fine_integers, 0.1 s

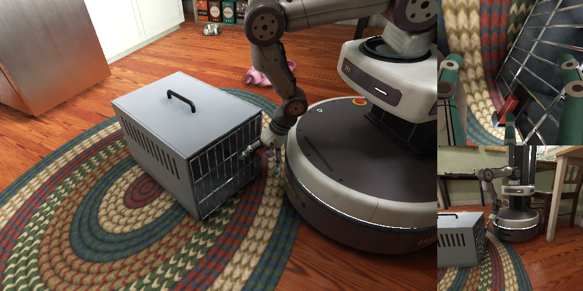R 332 -96 177, 35 -13 -93, 45 -84 29, 119, tips 0 -69 123, 59 34 123, -59 34 123. Camera 573 483 775, -14 -75 -65, -97 25 -8
33185,-9618,17700,27832,7513,4594,11930,0,-6857,12321,5923,3420,12327,-5886,3398,12323

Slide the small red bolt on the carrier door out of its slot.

33087,-9749,17598,27833,7524,4544,11930,0,-6853,12323,5919,3417,12329,-5919,3417,12329
